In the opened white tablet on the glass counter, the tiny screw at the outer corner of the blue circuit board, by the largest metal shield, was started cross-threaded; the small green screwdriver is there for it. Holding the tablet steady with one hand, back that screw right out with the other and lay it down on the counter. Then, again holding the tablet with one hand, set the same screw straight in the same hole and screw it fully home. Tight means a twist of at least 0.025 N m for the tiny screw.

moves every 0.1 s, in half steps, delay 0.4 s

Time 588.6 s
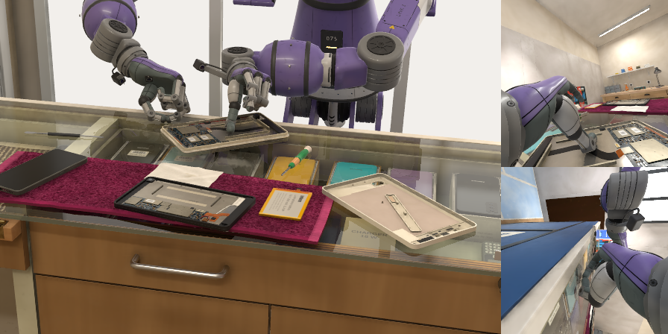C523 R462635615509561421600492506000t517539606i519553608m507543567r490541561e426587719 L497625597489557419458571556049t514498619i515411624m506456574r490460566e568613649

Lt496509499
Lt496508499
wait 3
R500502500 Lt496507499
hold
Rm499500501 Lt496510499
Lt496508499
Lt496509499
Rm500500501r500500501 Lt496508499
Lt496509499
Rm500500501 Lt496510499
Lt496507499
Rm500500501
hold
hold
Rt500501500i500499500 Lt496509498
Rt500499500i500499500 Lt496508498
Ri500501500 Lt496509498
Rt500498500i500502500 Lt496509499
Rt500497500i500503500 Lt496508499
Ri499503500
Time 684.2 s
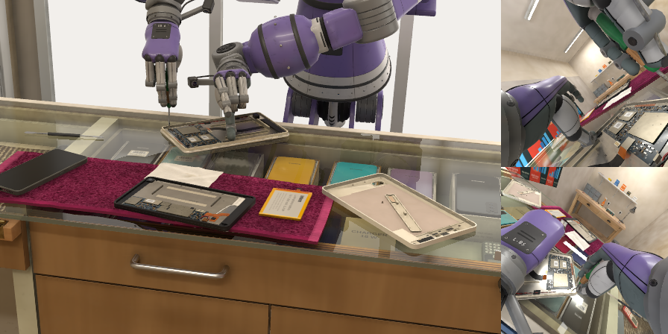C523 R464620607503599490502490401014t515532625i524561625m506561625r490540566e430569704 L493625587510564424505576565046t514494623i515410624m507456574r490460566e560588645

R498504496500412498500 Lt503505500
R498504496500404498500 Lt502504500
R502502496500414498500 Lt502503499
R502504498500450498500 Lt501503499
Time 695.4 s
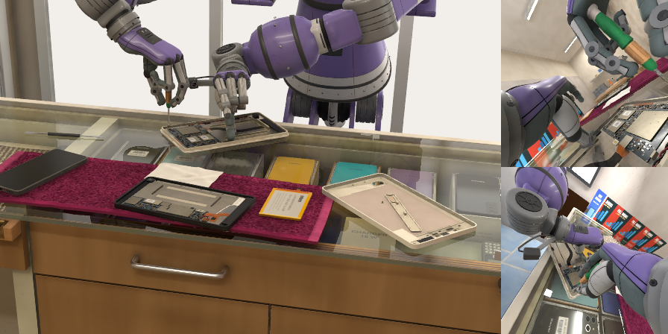C523 R464620607512599499592488462014t515532625i524561626m507561625r490540566e440581686 L493625587510564424505576565045t513493621i515410624m507456574r490460566e560588645

Rt500501500i500493500m500494500 Lt501504501
R500502498500506500500i500494500m500494500 Lt501504500
R500504498500540500500t500506498i499498499m499498499 Lt501505500
R498504502500576500500t501512497i498498498m499498498r500500499
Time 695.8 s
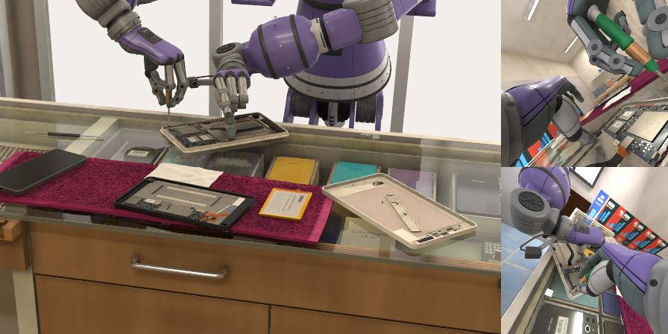C523 R464620607511599499592489463007t515535625i524557626m507557626r490540566e440581685 L493625587510564424505576565045t513493623i515410624m507456574r490460566e560588645

R496504506498590498500t501514496i498497497m499498497r500500497 Lt501506500
R498504504498588498500i499496497e465480571
R502502500498584498500t503510497m500495498r500500497 Lt501507499
R504502500500582500500m500495498r500500497
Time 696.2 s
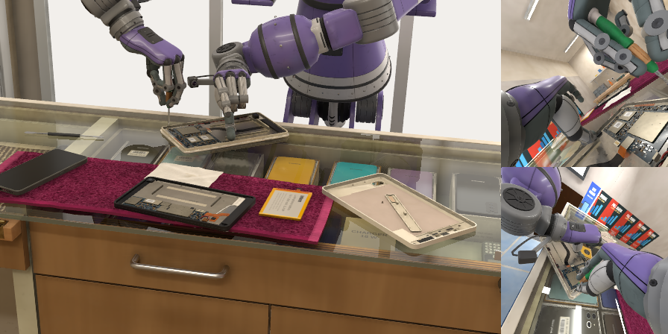C523 R464620607510599497583490446004t514535625i524554627m506554626r490540566e438581689 L493625587510564424505576565045t513493624i515410624m507456574r490460566e560588645

R504504502500582500500 Lt501507499
R502504500500584500500r500500497
R502504500498588500500 Lt502507499
R502502498498594500500r500501497 Lt502508499
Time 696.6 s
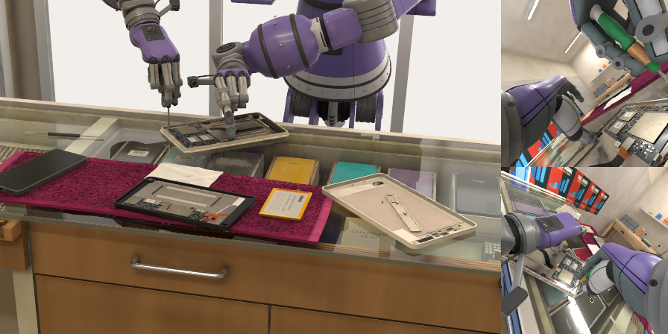C523 R464620607507599491536489407003t514537625i524554625m506556626r490540562e430578703 L493625587510564424505576565046t514494623i515410624m507456574r490460566e560588645

R502502498500598500500 Lt503508499
R502504498500602500500
R502504498500600502500t504510497m500494497r500501499 Lt502506500
R502502498502570502500e545496433 Lt502504500
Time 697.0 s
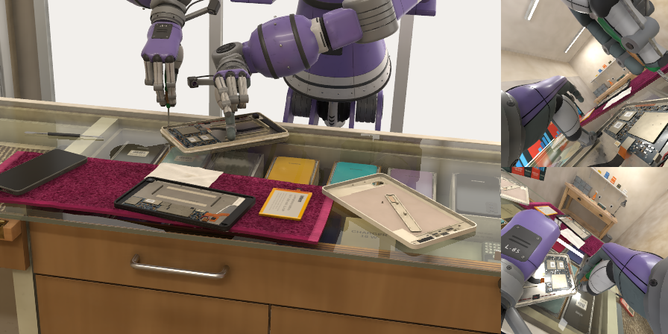C523 R464620607501599488476489404003t514538625i524554625m506556626r490540559e430576703 L493625587510564424505576565046t514494623i515410624m507456574r490460566e560588645

R500502498502530502500 Lt502503500
Rr499501499 Lt501503499
hold
Lt500502499
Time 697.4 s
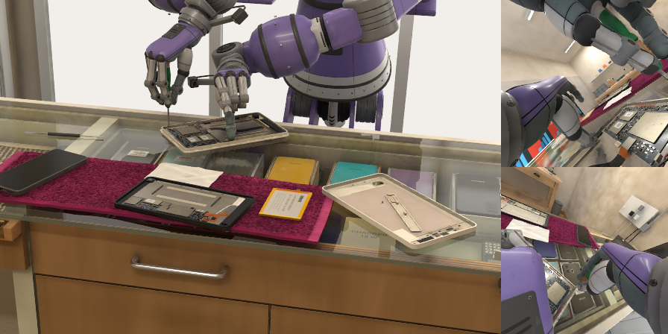C523 R464620607493599490420489441003t514538625i524554625m507556626r490542557e438577688 L493625587510564424505576565047t514495622i515410624m507456574r490460566e560588645

Rt503508498i499496499m499496498 Lt500501500
Rt501503499i499499499m500498499 Lt500500499
Rt500499500i500501500m500501500 Lt499499500
Rt500499500 Lt499499500
Rt500498500i500502500m500502500 Lt499499500
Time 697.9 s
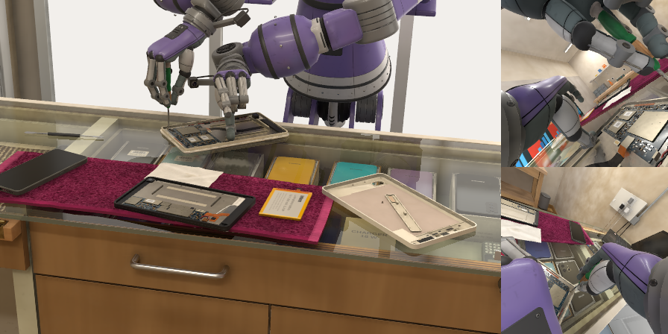C523 R464620607492599491416489447003t514537625i524554625m507556626r489543556e441576684 L493625587510564424505576565046t514495622i515410624m507456574r490460566e560588645

Rt500498500i500503500m500503500 Lt501501501
Rt501496500i500505500m500505500r500499501 Lt502503502
Rt501497500m500503500r501499505 Lt501502502
Rt501499500 Lt500503501
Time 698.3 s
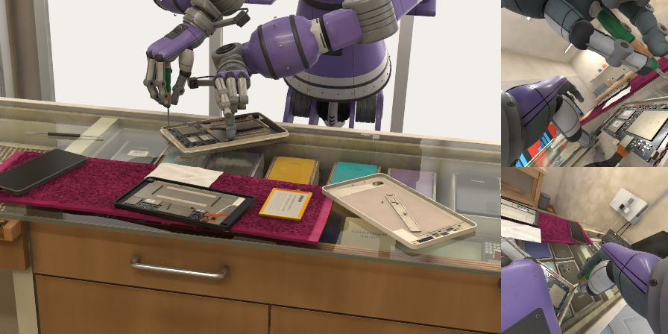C523 R464620607492599491416489447006t513535625i524556626m507557626r489543556e441576684 L493625587510564424505576565045t513493622i515410624m507456574r490460566e560588645

Rr500499505 Lt501504501
R500504500500496500500r500499505 Lt501505500
R500504500500464500500i499500500r500499505 Lt502506500
R498504500502426500500
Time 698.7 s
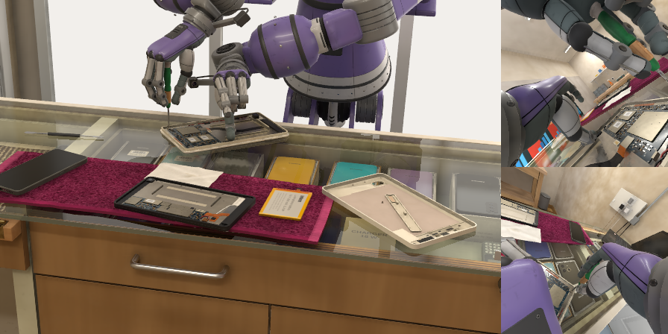C523 R464620607492599491416488447014t514532625i524560625m507561626r490542559e441576684 L492625587510564424505576565044t514493623i515410624m507456574r490460566e560588645

R494504502502404500500e447502587 Lt501507499
R496504502500400498500 Lt501507499
R496504502500402498500 Lt501507499
R496504500500408500500 Lt500507500
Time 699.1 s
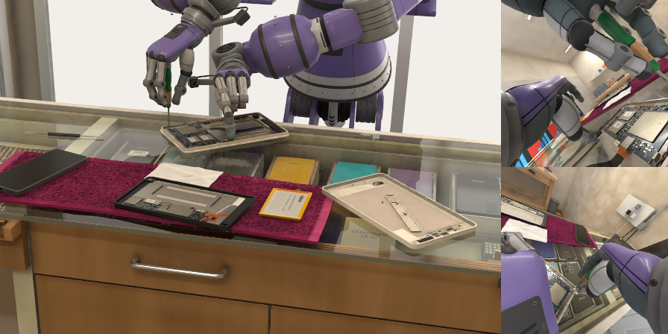C523 R465620607494599490427488433014t514532625i524561626m507561626r490541565e440576686 L493625587510564424505576565045t514493624i515410624m507456574r490460566e560588645

R494504500500412500500 Lt501507500
R496504498498416498500
R496504496498416498500
R496502496498416498500 Lt500508499
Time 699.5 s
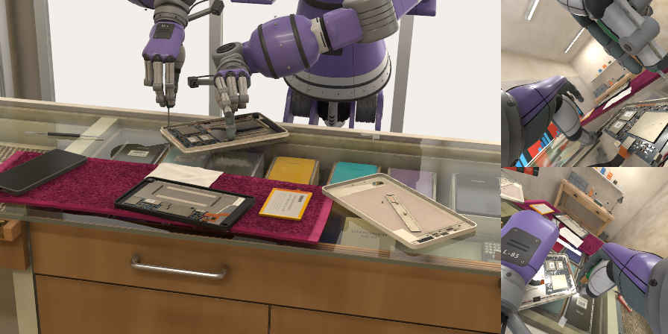C523 R464620607501599490487490401014t514532625i523561626m507561626r490541566e431577702 L493625587510564424505576565046t514494623i515410624m507456574r490460566e560588645

R498502496500416498500
R498504496500410500500 Lt501508499
R500504496500402500500 Lt501507499
R502502498500426498500
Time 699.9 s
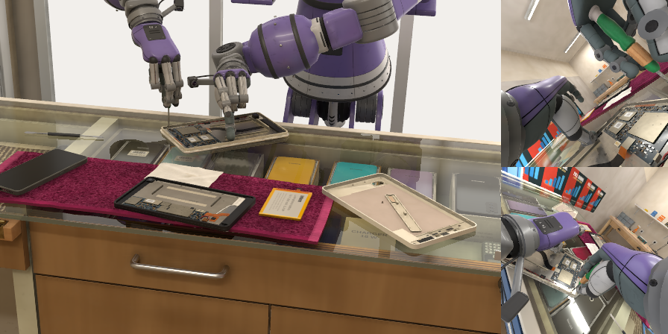C523 R464620607507599492545489411014t514532625i523561626m507561626r490541566e430579704 L493625587510564424505576565046t514494623i515410624m507456574r490460566e560588645

R502502498500466498500 Lt501506499
Lt501505499
R498502500500498502500t501503500i500499500m500498500 Lt500503499
Rt501507500i500495500m500494500 Lt500502499
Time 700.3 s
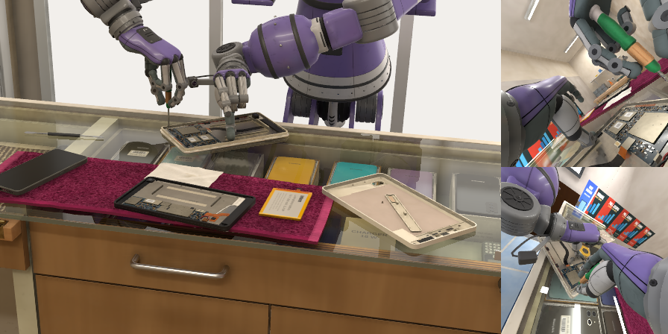C523 R464620607512599497589488456014t514532625i523561626m507561626r490541566e437582690 L493625587510564424505576565047t514495623i515410624m507456574r490460566e560588645

Lt500501499
Rt500502499i500494499m499494499 Lt499500500
R500504500500502500500i500494500m499494500 Lt499499500
R500504500500530500500i500495500m500499499
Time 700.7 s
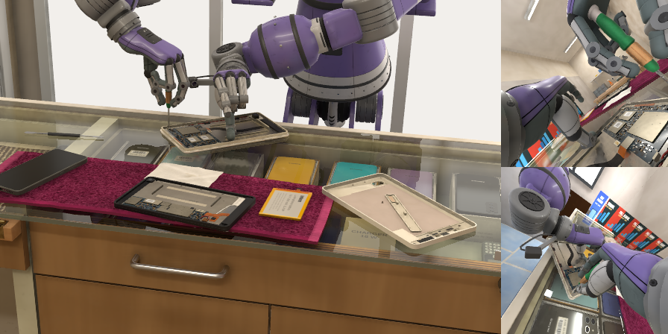C523 R464620607512599498592488463012t515534625i523560626m507560626r490541566e440583685 L493625587510564424505576565047t514495622i515410624m507456574r490460566e560588645

R498504502502568500500t500506499i500500499m500499499 Lt498500500
R496504504500590500500t501511497i499500498m500498498r500500499
R498502504498594500500t502513496i499499498m500495497r500500497e457480583 Lt500502501
R502502504498590498500t502510497i499497498 Lt502502502
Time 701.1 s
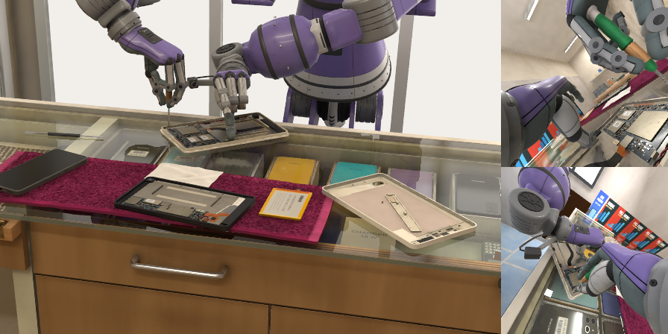C523 R464620607512599498591489461005t515534625i524554626m506554626r490541566e440582685 L492625587510564424505576565045t513493621i515410624m507456574r490460566e560588645

R502504502498582498500i499496499r500500497 Lt503503502
R504504502500582498500m499496498r500500497
R504504502500586500500e502506496 Lt503504501
R504504500500594500500r500500497 Lt503504500
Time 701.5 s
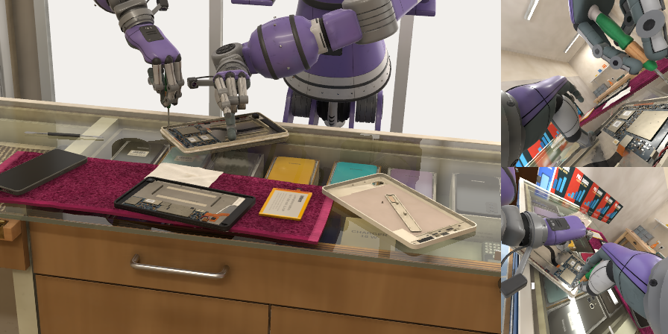C523 R464620607508599493552490415002t514538624i524555625m507554625r490541564e431581700 L492625587510564424505576565045t512493622i515410624m507456574r490460566e560588645

R502504498500600500500 Lt504505500
R502504498500602500500r500501497
R502504498500600502500e545498417 Lt503506499
R502502498500598502500t502507498m500496499e555488411 Lt503506499
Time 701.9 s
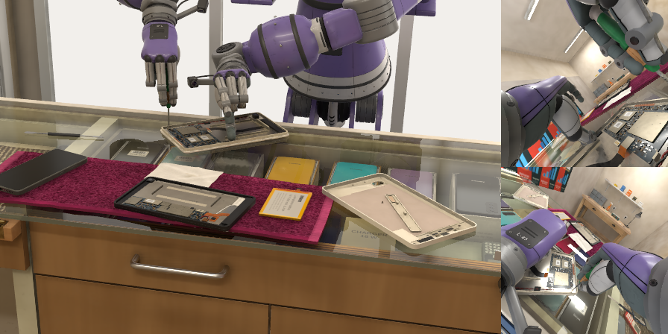C523 R464620608503599489494489401001t514539624i524555625m506555625r490541561e429579705 L493625587510564424505576565045t513493624i515410624m507456574r490460566e560588645

R500502498500570502500t501503499i500499499m500498499r500499500 Lt502506499
R500502498502532502500t500499500i500501500m500501500r500499501
Ri500502500 Lt501507500
Rt501499500i500503501m500502500r500500501 Lt501507500
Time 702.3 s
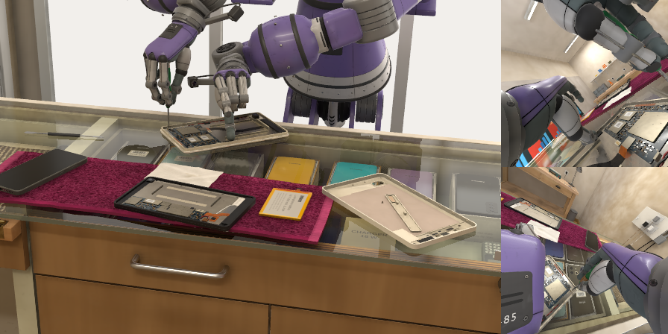C523 R464620607495599489430489429001t514538624i523555625m506555625r490542557e436580692 L493625587510564424505576565045t515494623i515410624m507456574r490460566e560588645

Rt501498500i500503500m500503500
Rt501497500i500504500m500504500 Lt502506499
Lt501506499
Rm500502500r500500503
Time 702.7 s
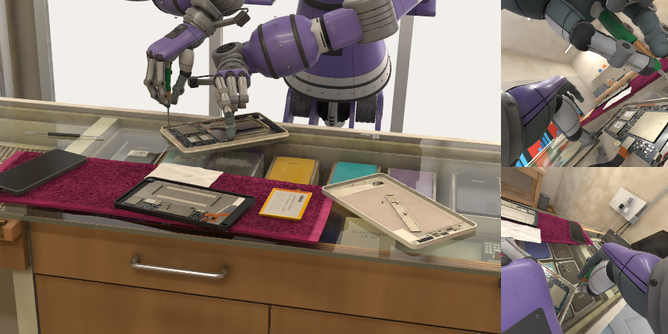C523 R464620607492599491416488447005t513536624i524556625m506556625r490541558e441579684 L493625587510564424505576565046t515494623i515410624m507456574r490460566e560588644

Rt501499500r500499505 Lt500505500
R500504500502496500500m500501500r500499505 Lt500503500
R498504502502466500500r500500504
R498504502502428500500r500500503 Lt499503499
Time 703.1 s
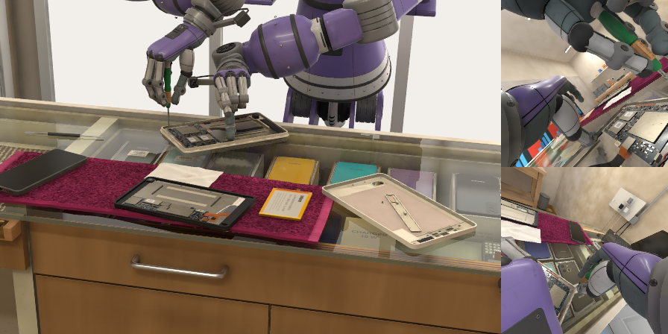C523 R464620607492599491416488447011t514534624i524560625m506560625r490541559e441579684 L493625587510564424505576565047t515495622i515410624m507456574r490460566e560588644

R496504504502404500500e445500589 Lt498503499
R496504502500398500500 Lt498502499
R496504500500400500500 Lt499501499
R496504500502402498500 Lt499500500
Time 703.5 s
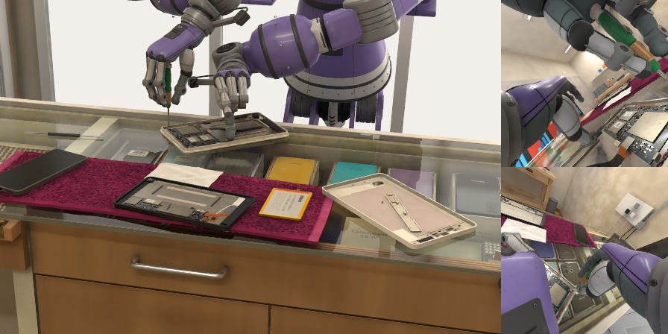C523 R464620607493599490425488435013t515533624i524560625m506561625r490540564e440579686 L493625587510564424505576565046t515494623i515410624m507456574r490460566e560588645

R496504500502406498500 Lt498499500
R496504498498412498500 Lt498498500
R496504498498416498500
R496504498500416500500e514508468 Lt502502501
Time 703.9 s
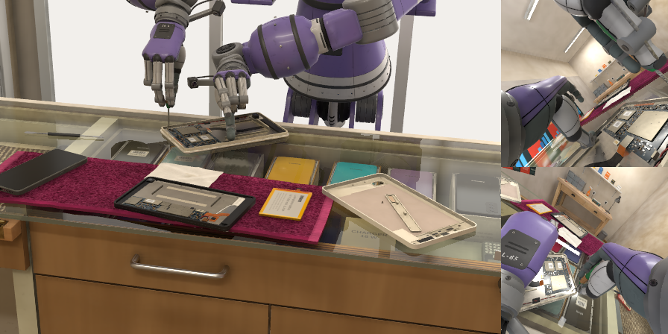C523 R464620607501599489485489402013t515533624i524560625m506561625r490540566e431579701 L493625587510564424505576565046t513494621i515410624m507456574r490460566e560588645

R498504496500412500500 Lt503504502
R498504496500404500500
R500504496500402498500 Lt501503501
R502502498500430498500
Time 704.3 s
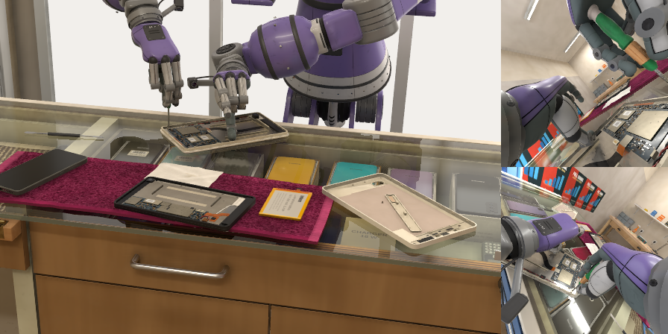C523 R464620607508599492545489411013t515533624i524560625m506561625r490540566e430581704 L492625587510564424505576565044t511492621i515410624m507456574r490460566e560588645

R504502498500468498500 Lt501504500
hold
R498502500t500502500i500499500m500498500 Lt501505500
Rt500505500i500496500m500495500 Lt501506500
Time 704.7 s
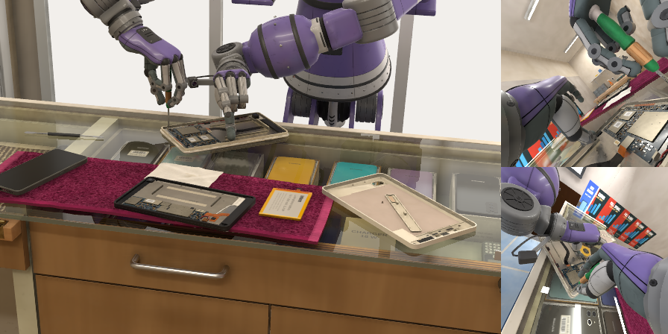C523 R464620607512599498589489457013t515533624i524560625m506561625r490540566e437583690 L492625587510564424505576565045t513493623i515410624m507456574r490460566e560588645

Lt502507500
R500504500t500505500i500495500m500495500
Rt500500499i500495500m500495500 Lt502507499
Ri500495500m500495500
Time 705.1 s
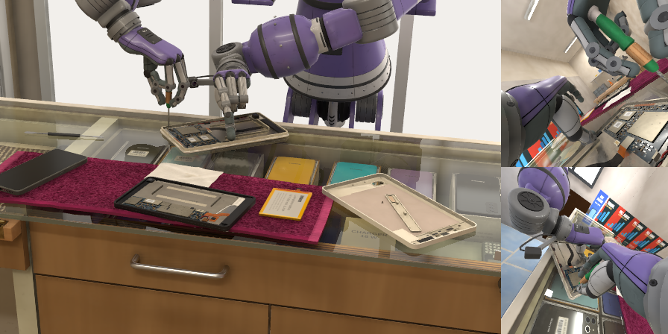C523 R464620607512599499592489463011t515534624i524560625m506560625r490540566e441583685 L493625587510564424505576565045t513493623i515410624m507456574r490460566e560588645

Rt501503499i500497500m500499499 Lt502508499
Rt501509498i499499499m500499498r500500499 Lt502508499
R498502500500502500500t501513497i499498499m500497498r500500497 Lt503508499
R498504500500532500500
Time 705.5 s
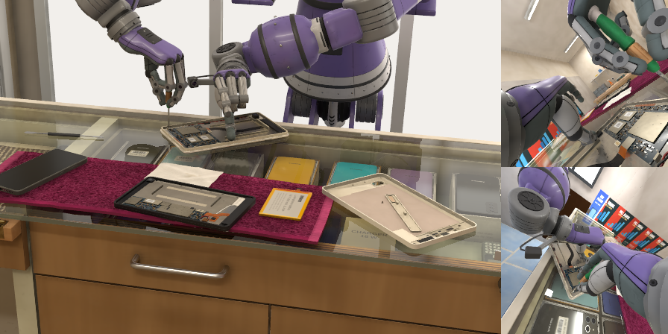C523 R464620607512599499592489463004t515535625i524555626m506554626r490540566e441583685 L493625587510564424505576565045t514494623i515410624m507456574r490460566e560588645

R498504502500570500500t501510497i499497498m500496498r500500497e449496579
R500504504498588500500r500500497
R500504504498592498500 Lt502505500
R502502502498586498500r500500497
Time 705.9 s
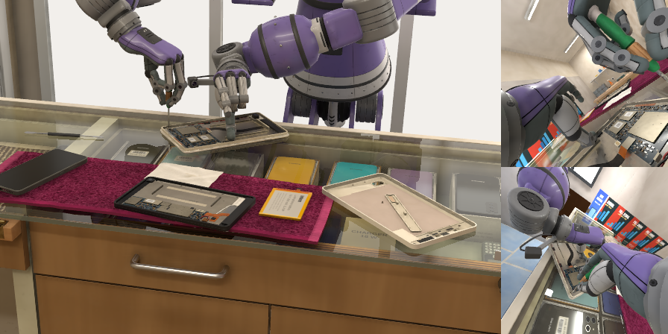C523 R464620607511599499591489460002t515537624i524554626m506554625r490540564e441583685 L493625587510564424505576565047t514495622i515410624m507456574r490460566e560588645

R502504502500584498500 Lt501503500
R504504502500582500500r500501497 Lt501503499
R502504500500588500500
R502504500498592500500 Lt500502499
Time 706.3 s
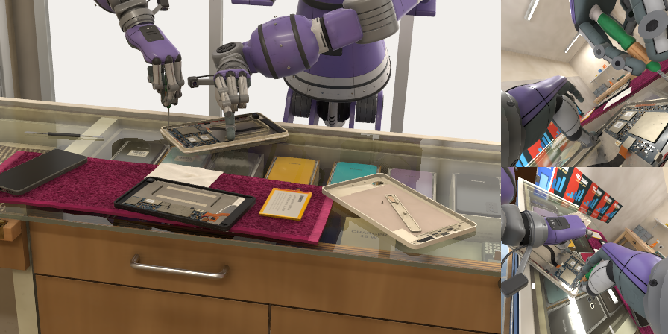C523 R464620607508599493551490414002t514538624i524555625m506554625r490540561e431581701 L493625587510564424505576565047t515495622i515410624m507456574r490460566e560588644

R502504498498598500500t502508498m500495498r500501498 Lt500501500
R502504498500602500500 Lt500500499
R502504498502604500500 Lt499499500
R502504498502598502500r500502499e555494413
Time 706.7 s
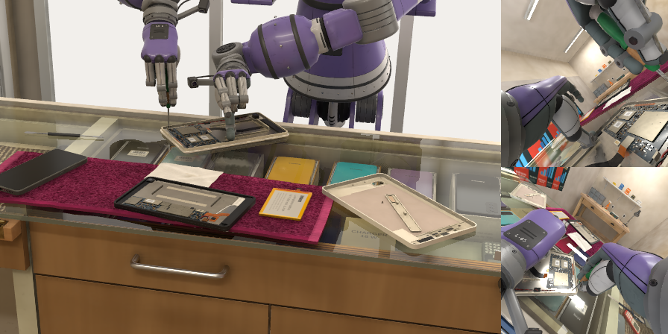C523 R464620607502599489492490401002t514538624i524555625m506555625r490541558e430579704 L493625587510564424505576565046t515495622i515410624m507456574r490460566e560588645

R502502498500566502500 Lt499499500
Lt500501501
R500504502502506502500 Lt501502502
hold
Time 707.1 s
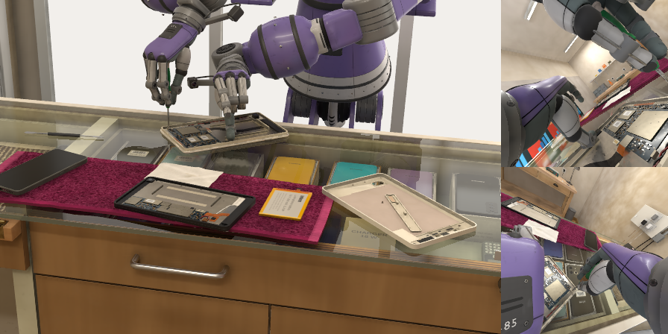C523 R464620607495599490429489431002t514538624i524555625m507555625r490542556e436579692 L492625587510564424505576565045t514493621i515410624m507456574r490460566e560588645

R500502500 Lt501504501
Rt501506498i499497499m499496498 Lt502505501
Rt500502499i500499499m500498499 Lt502505500
Rt500499500i500501500m500501500 Lt502506500
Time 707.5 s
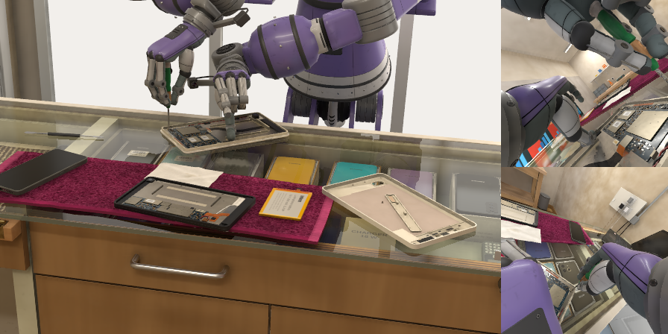C523 R464620607492599491416489447002t515538624i524555625m507555625r490544555e441578684 L492625587510564424505576565044t513493623i515410624m507456574r490460566e560588645

Rt500499500i500501500
Rt500498500i500502500m500502500 Lt502507499
Rt500498500i500503500m500503500
Rt500496500i500504500m500505500 Lt501508499
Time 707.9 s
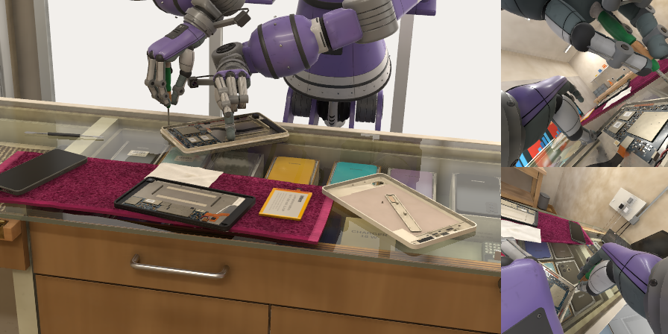C523 R464620607492599491416488447003t515537624i524555625m506555625r490544555e441578684 L493625587510564424505576565044t514493624i515410624m507456574r490460566e560588645

Ri500504500
Ri500502500m500503500r500499502
Rr500499505 Lt502508499
R500504500500494500500r500499506
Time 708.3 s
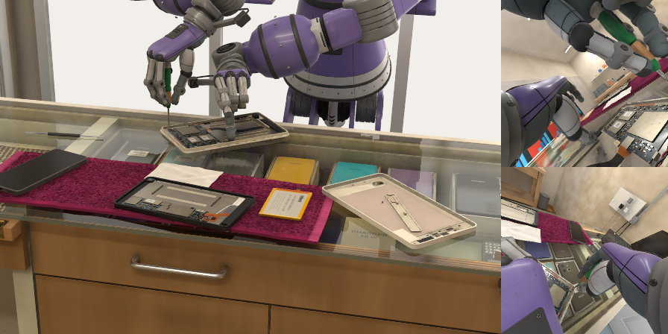C523 R464620607492599491416488447008t515535625i524558625m507558626r490544555e441578684 L493625587510564424505576565045t514494623i515410624m507456574r490460566e560588645

R498504500500462500500r500499505
R496504500502426500500r500499505 Lt502506500
R496504502502404500500r500498504e449500583 Lt502506500
R496504502500396498500r500499503 Lt502505500
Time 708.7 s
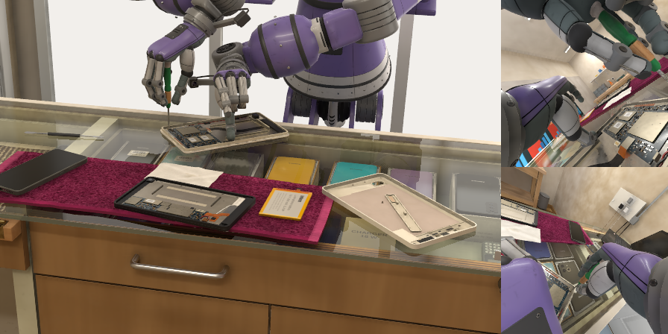C523 R464620607492599491416488447014t515532625i524561625m507561626r490543558e441578684 L493625587510564424505576565046t514495623i515410624m507456574r490460566e560588645

R498504502500402498500r500499502 Lt501504499
R496504500500404498500
R496504498500410500500
R494504498498416498500 Lt500502499
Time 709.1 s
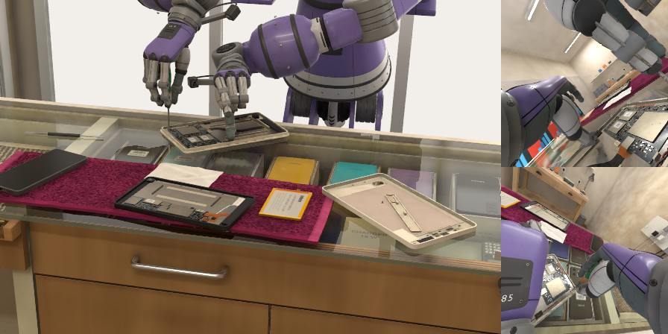C523 R464620607497599489455489412014t515532625i524561625m507561626r490541565e434578695 L493625587510564424505576565046t515494623i515410624m507456574r490460566e560588645

R496502496498416498500 Lt500501499
R496504496500414498500e515510464 Lt500500499
R498504496500410500500
R500504496500408500500 Lt499500500
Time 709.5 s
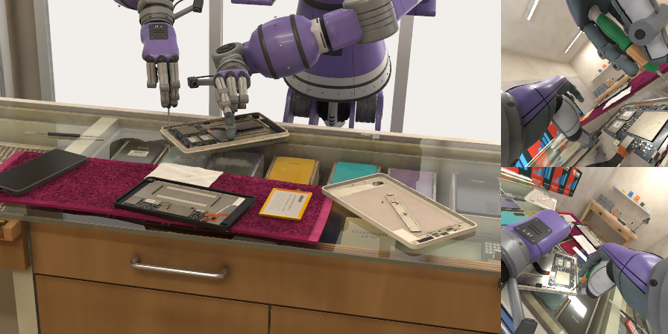C523 R464620607504599490519490402014t515532625i524561625m507561626r490540566e430579705 L493625587510564424505576565046t515494622i515410624m507456574r490460566e560588645

R500504498500406500500
R502502498500432498500 Lt498500500
R502502498500470498500
hold
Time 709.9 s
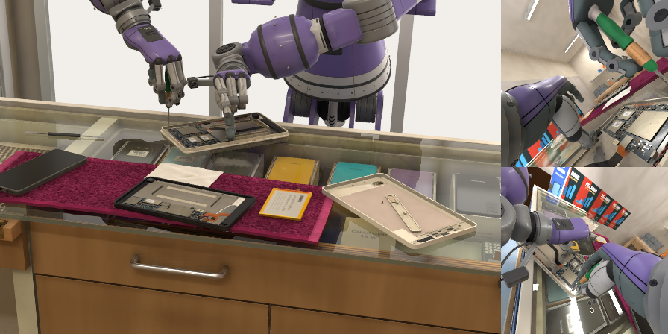C523 R464620607510599495572489431014t515532625i524561625m507561626r490540566e432581698 L492625587510564424505576565045t514493621i515410624m507456574r490460566e560588645

Rt500503500i500499501m500497500 Lt501501502
Rt500506500i500496501m500494500 Lt502502502
Ri500495500
Rt500505500i500493500m500494500 Lt501503501
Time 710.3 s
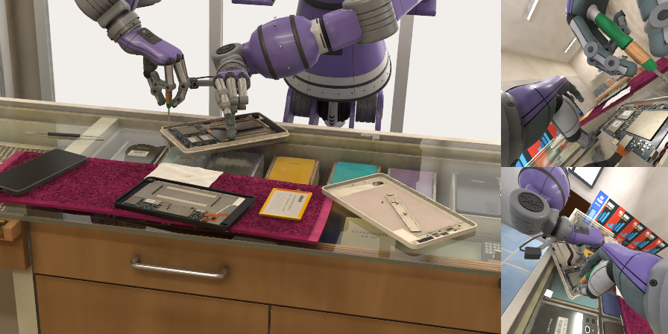C523 R464620607512599499592488463014t515532625i524561625m507561626r490540566e441583685 L492625587510564424505576565045t513493621i515410624m507456574r490460566e560588645

Rt500500499i500493499m500494499 Lt501504501
Rm500499499
R500504500t501507498i499499499m499497498 Lt501505500
Rt501512497i499499499m499496498r500500497 Lt501506500
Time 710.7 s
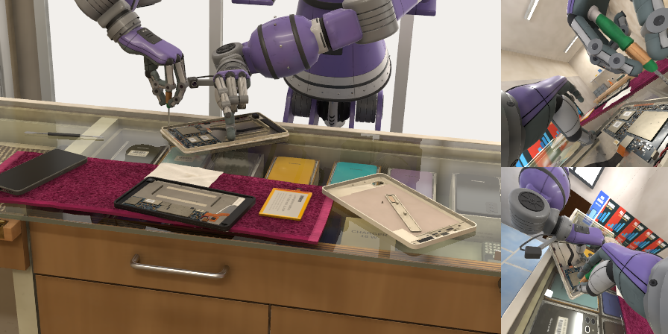C523 R464620607512599499592488463006t515536625i524557626m507557626r490540566e441583685 L493625587510564424505576565044t513493623i515410624m507456574r490460566e560588645

R498504500500504500500t501512497m499495498
R498504500500538500500i499498499r500500497e469496542 Lt501507500
R500504502500574500500i499497499r500500497 Lt501507499
R500502504500592500500r500500497 Lt501508499
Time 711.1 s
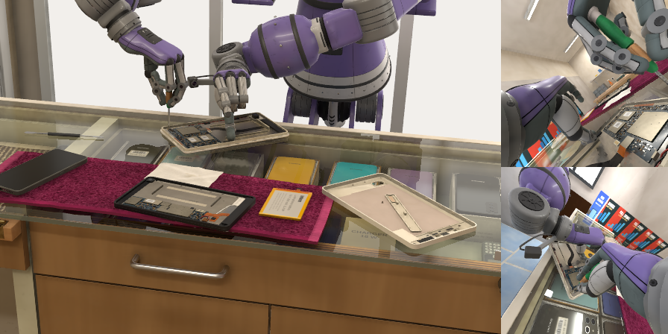C523 R464620607512599499592488463003t515536624i524553625m506555626r490540566e441583685 L492625587510564424505576565044t514493624i515410624m507456574r490460566e560588645

R500504502498592500500
R502504500498588498500t501508498r500500497 Lt501508499
R502504502498584498500
R502504502500584498500 Lt502508499
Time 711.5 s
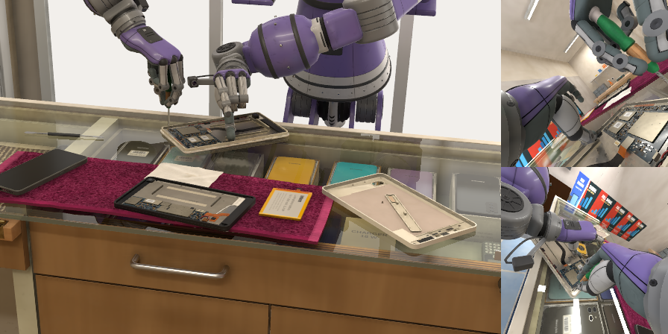C523 R464620607510599496575490434001t514538624i524554625m506554626r490540562e435582693 L493625587510564424505576565045t514494624i515410624m507456574r490460566e560588645

R502504502500586500500r500501498 Lt503508499
R502504500500590500500
R502504498498598500500 Lt502507499
R502504498500602500500i499496498r500501499e535496427
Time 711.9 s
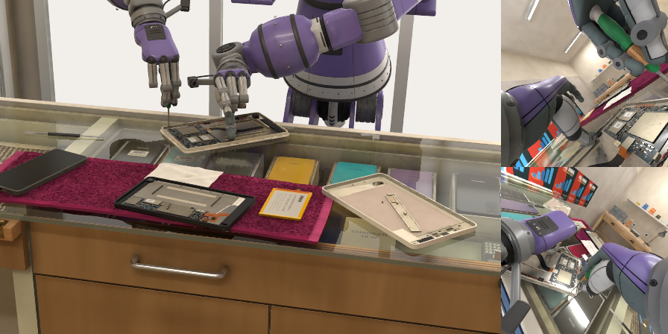C523 R464620607505599490522489403001t514538624i524554625m506555626r490540559e430579705 L493625587510564424505576565046t514495623i515410624m507456574r490460566e560588645

R502504498500602502500 Lt501505500
R500504498500600502500t501506498i499497499m500496498 Lt501504500
R500502498500568502500t500502499i500499500m500498499 Lt501503499
R500502500502526502500t500499500i500501500m500501500r500499501 Lt499502499
